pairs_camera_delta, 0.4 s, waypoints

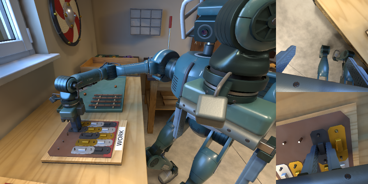R -268 156 602, -1 89 46, 2 -46 89, 19. L 120 107 244, -2 89 46, -58 -39 72, 110. Base. Camera 455, 2 -89 -46

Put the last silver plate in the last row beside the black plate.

R: position x=+0 y=-26 z=-11 | L: position x=+0 y=+0 z=+0 | base forward=+0 left=+0 turn_left=+0.0
